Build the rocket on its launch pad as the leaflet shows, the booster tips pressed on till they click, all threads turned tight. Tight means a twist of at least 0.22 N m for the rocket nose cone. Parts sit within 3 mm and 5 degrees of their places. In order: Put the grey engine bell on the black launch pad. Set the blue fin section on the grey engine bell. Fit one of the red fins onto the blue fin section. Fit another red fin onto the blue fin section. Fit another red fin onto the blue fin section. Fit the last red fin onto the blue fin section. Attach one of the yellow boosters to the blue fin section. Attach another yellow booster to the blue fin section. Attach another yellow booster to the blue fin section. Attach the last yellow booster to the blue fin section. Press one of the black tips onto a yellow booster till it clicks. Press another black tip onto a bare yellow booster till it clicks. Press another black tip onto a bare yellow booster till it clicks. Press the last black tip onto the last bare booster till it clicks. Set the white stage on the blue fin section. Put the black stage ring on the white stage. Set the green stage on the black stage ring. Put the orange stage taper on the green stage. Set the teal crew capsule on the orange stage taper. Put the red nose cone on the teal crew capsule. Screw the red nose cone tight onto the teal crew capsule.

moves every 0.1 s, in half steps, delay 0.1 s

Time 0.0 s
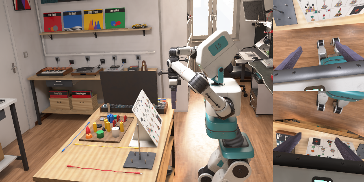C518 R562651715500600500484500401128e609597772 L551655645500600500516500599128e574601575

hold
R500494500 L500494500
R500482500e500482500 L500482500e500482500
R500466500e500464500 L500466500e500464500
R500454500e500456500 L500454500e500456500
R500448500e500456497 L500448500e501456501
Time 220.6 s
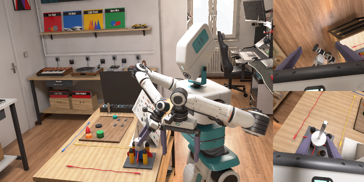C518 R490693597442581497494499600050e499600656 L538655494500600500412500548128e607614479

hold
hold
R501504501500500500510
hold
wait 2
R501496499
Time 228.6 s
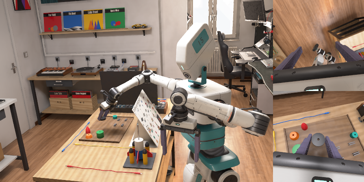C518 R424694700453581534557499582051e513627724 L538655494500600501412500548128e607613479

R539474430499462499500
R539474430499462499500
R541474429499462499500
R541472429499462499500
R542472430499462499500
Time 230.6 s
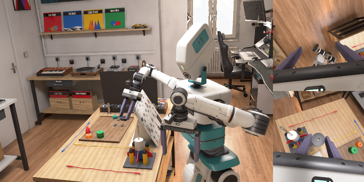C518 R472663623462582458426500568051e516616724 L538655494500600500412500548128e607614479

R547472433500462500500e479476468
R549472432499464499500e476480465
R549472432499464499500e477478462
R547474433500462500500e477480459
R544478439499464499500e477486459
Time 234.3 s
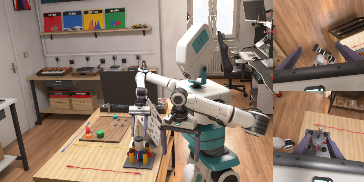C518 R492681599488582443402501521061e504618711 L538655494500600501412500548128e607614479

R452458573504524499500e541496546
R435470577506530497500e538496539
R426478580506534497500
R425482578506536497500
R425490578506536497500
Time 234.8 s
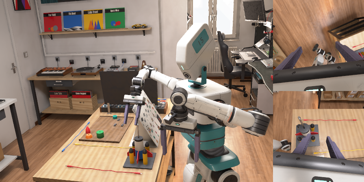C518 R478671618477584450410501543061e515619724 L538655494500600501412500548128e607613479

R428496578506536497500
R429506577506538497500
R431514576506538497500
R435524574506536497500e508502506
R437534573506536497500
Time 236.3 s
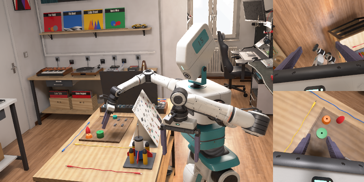C518 R427701676459591494486500599061e514627725 L538655494500600500412500548128e607614479

R491526502
hold
hold
hold
hold
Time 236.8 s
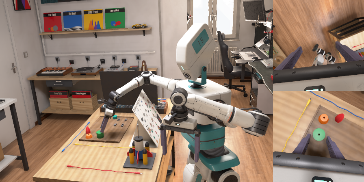C518 R425708678458591496490499599061e512629723 L538655494500600500412500548128e607614479

R492516500
R484532501
R482538500
R483532499
R487526498
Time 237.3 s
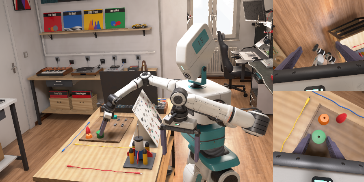C518 R422714678459591496490499599061e509630721 L538655494500600500412500548128e607614479

R492520500
hold
R499502501
hold
R500500500500500500460
R500500500500500500460
R500500500500500500460
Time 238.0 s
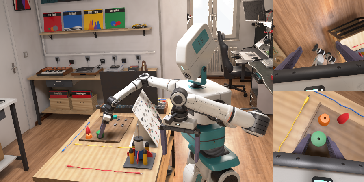C518 R420718677458591496490499599061e508632719 L538655494500600500412500548128e607614479

hold
R500500500500500500490
R500500500500500500490
R500500500500500500490
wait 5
R500484500
R503464500
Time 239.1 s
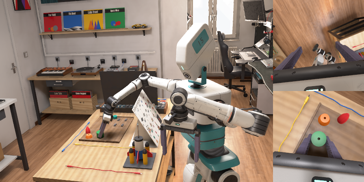C518 R420717678458591496490499599050e508632719 L538655494500600500412500548128e607614479

R510442499
R517430495500498500500e516476515
R531426480500490500500e522470518
R543430461500482497500e519478515
R553442442500476497500e516484512
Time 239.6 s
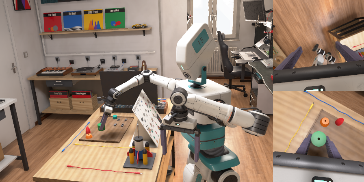C518 R425700675458591494485499599050e512627723 L538655494500600500412500548128e607613479

R559452428499470499500
R561456424500466500500
R561456424499466499500
R561454424499466499500
R562454423500466497500
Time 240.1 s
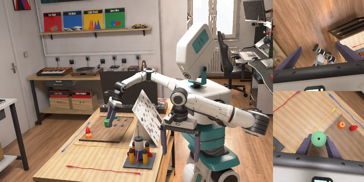C518 R441687655462591482457500590050e515623725 L538655494500600500412500548128e607614479

R562454423501466499500
R562456425500468500500e491474484
R562456425499468499500e490470480
R562456425499466499500
R562454425499466499500
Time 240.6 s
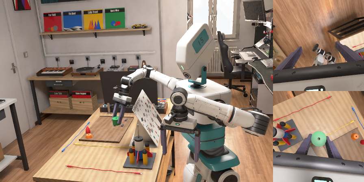C518 R459674634470591472431499573050e513617721 L538655494500600500412500548128e607613479

R564454424499466499500
R564454424499468499500
R562454425499468499500e484466461
R563454427499466499500
R563456427500466500500
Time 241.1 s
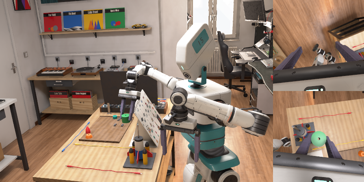C518 R476662614481591464412500548050e508609712 L538655494500600500412500548128e607614479

R562458428500468500500
R559462431499470499500
R545484449497476500500
R530508468497484500500
R515512484499492499500
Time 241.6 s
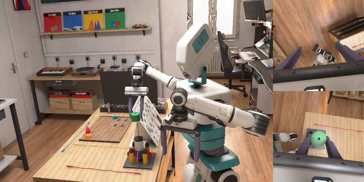C518 R491654597491591460403500523050e503603699 L538655494500600500412500548128e607613479

hold
hold
hold
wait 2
R499502501
R500504503e504496504
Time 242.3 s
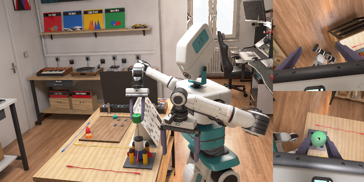C518 R492655596492591459402501520050e502603697 L538655494500600500412500548128e607614479

R501510501499500501500
R500514500
R500516500
R500518500
R500532500
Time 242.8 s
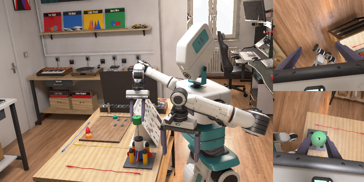C518 R492658596492591459402500520050e503604698 L538655494500600500412500548128e607614479

R500546500
R500566500
R500578500
R501570501e492522500
R501554501e494514500
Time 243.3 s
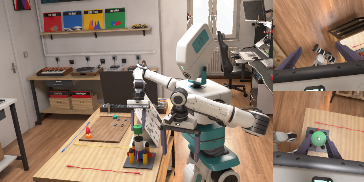C518 R492675596492591459402500520050e500610699 L538655494500600500412500548128e607614479

R500534500
R500520500
R501510501
hold
hold
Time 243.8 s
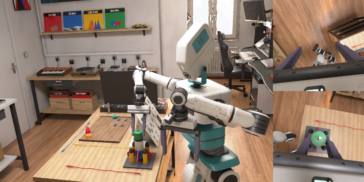C518 R492681596491591459402500521050e499612699 L538655494500600500412500548128e607613479

R500504500501500499510
hold
hold
hold
hold
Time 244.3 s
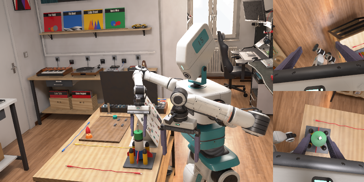C518 R492682596492591459402500521060e499612698 L538655494500600500412500548128e607614479

hold
Re504490502
Re510472499
Re514458495
Re517454492
Re516460491
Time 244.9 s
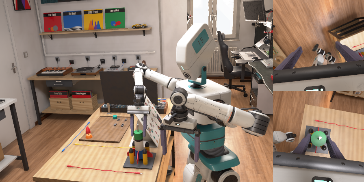C518 R492682596492591459402500520060e501607697 L538655494500600500412500548128e607614479

hold
hold
hold
R502476511
R501452526500502500500e522486534
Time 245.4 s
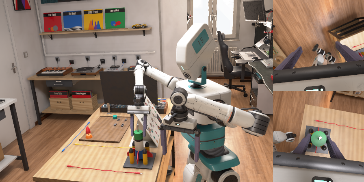C518 R492682596492591459402500521060e503602696 L538655494500600500412500548128e607614479

R488440546500510500500e531488547
R473444562500518500500e537496559
R456460574500528500500e536506561
R445476579501536499500e535510557
R440482580501538499500
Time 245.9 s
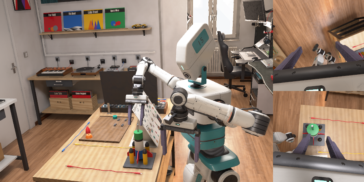C518 R487668610486591460406500533060e511601710 L538655494500600501412500548128e607613479

R440484580501538501500
R442484582501538501500
R442484582503538500500
R439486579503536500500e521508524
R438494575501536501500
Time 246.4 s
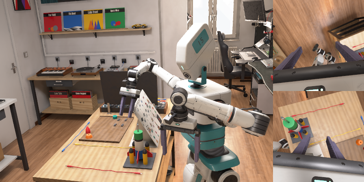C518 R471663632473591468423501564060e519606722 L538655494500600501412500548128e607614479

R437500570501538501500
R436508566500538500500e497522508
R433516560500538500500e491520502
R432526556501538501500
R431532549503538500500
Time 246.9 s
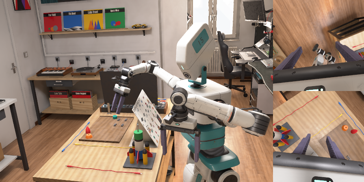C518 R453664651464591479450501587060e521611726 L538655494500600500412500548128e607614479

R428538543501538501500e474512483
R427548539501536501500
R426554537501536501500
R426556534501538501500
R425556533500538503500
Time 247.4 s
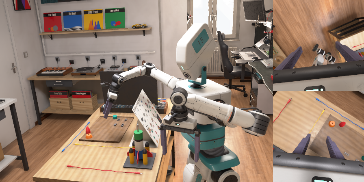C518 R434676663460591494484500599060e514613721 L538655494500600500412500548128e607614479

R425556533500536503500e460522461
R426556534501536501500e457528455
R427556533501538501500
R429556532500538503500
R430560530500534503500
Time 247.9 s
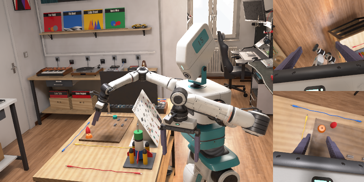C518 R413692673460591509520499598060e502618708 L538655494500600500412500548128e607614479

R438564526501528501500
R458562516501518501500
R480552507500508503500
R491528502
R497508500
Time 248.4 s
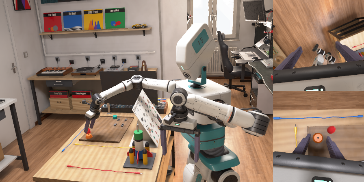C518 R400708679463591518541499591060e494629694 L538655494500600500412500548128e607614479

R499502499500500500500
R500500500
hold
R500502500
R497516503
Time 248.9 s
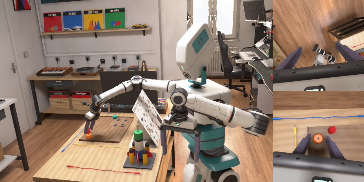C518 R400709679462591518541499591060e493629693 L538655494500600500412500548128e607614479

R494532505
R493538504
R493536504
R494526503
R497520503
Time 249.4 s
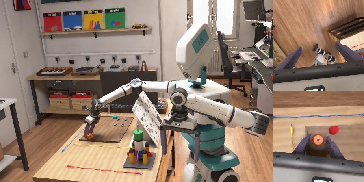C518 R398717680462591518541499591060e492634691 L538655494500600500412500548128e607614479

hold
hold
hold
R500500500500500500497
R500500500500500500496
hold
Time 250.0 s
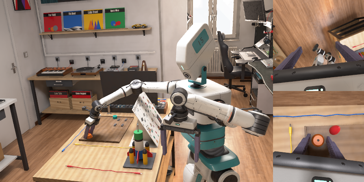C518 R398719680462591518541499591060e492636690 L538655494500600500412500548128e607614479

R500500500
R499500501500500500497
hold
R501500499500500500497
R501500499
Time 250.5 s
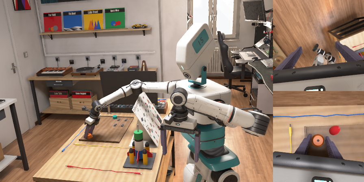C518 R398719680462591518541499591050e492636690 L538655494500600500412500548128e607614479

R500500500500500500497
hold
hold
hold
R500484500
R503464497
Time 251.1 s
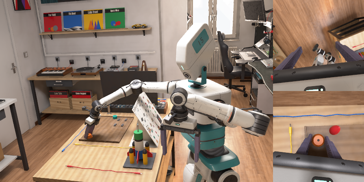C518 R398719680462591518541499591049e492636690 L538655494500600500412500548128e607614479

R509440495
R520428490
R535426474
R549434459500502500500e519442524
R562446447e517448519
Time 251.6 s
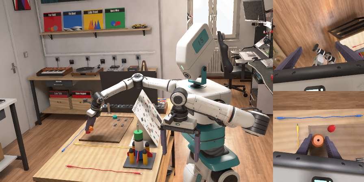C518 R404702676462591518541500591049e495626696 L538655494500600500412500548128e607614479

R571456436
R574460433
R574460433
R574460433500502497500
R573460432
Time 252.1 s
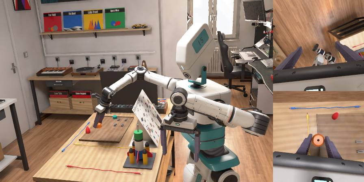C518 R423689659461590518542500591049e499614700 L538655494500600500412500548128e607613479

R575462430e505464479
R576462432
R574460433500502500500
R573460432
R573460432500502497500
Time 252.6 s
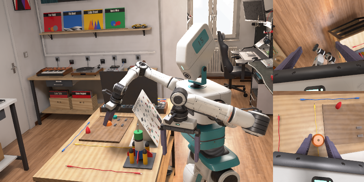C518 R443678640461590519543500590049e501605696 L538655494500600500412500548128e607614479

R574460433
R573460434e507462454
R573460434e510460448
R573458432
R573460432499502499500
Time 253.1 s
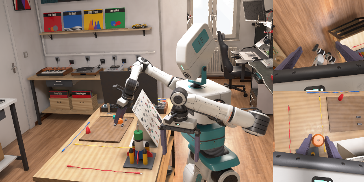C518 R463667622462591519544499590049e502595684 L538655494500600500412500548128e607613479

R573462434
R571460436
R571462436501502499500
R567466437
R552488450
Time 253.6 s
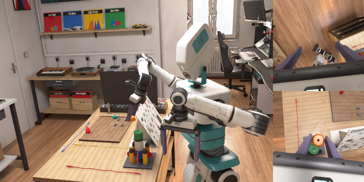C518 R483656604463591520545499589049e507587667 L538655494500600500412500548128e607613479

R534510469
R515514487
R504506496
hold
hold
R501500501
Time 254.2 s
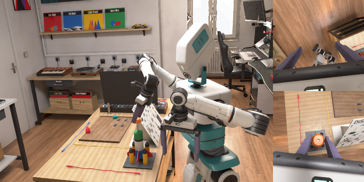C518 R490657598463591520545499589049e509586659 L538655494500600500412500548128e607614479

R501502501
R501508501
R500514500
R500516500
R501520499
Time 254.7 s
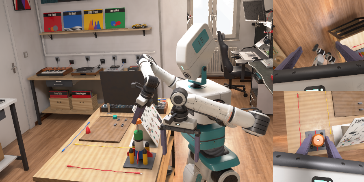C518 R490659598463591520545499589049e508586659 L538655494500600500412500548128e607614479

R500532500
R500542500
R500548500
R500546500e493510493
R500534500
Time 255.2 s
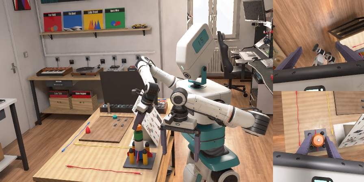C518 R490669598463591520545499589049e506590657 L538655494500600500412500548128e607614479

R500520500
R500510500
hold
R501504501499500499500
hold
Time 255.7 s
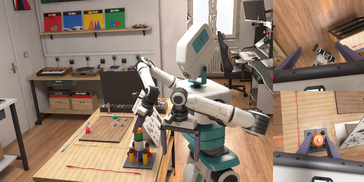C518 R490673598463591520545499589049e505590656 L538655494500600500412500548128e607614479

hold
R500504500500500500511
hold
hold
hold
hold
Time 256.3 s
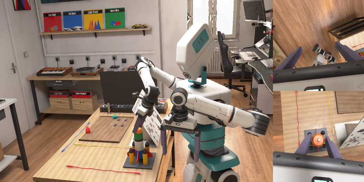C518 R490673598463591519545500589060e505591656 L538655494500600500412500548128e607614479

hold
R501494499
R509474495
R513454496500502500500
R493448517501508501500
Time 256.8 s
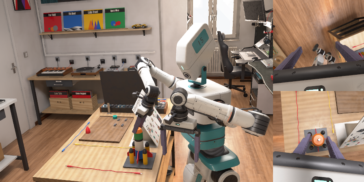C518 R491671598463591519545500589060e506590657 L538655494500600500412500548128e607614479

R464454543501516501497
R441476566501520501500
R429494577503522503500
R430506584504522504500
R437510589503522503500
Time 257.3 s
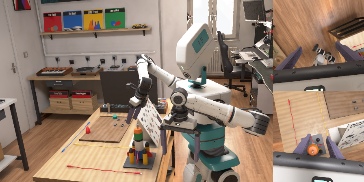C518 R480662610465590525557499582060e506588667 L538655494500600500412500548128e607614479

R444512593503524503500
R448516598503524503497e501512558
R455520600504522504500
R464522600504522504500
R472526603504524502500
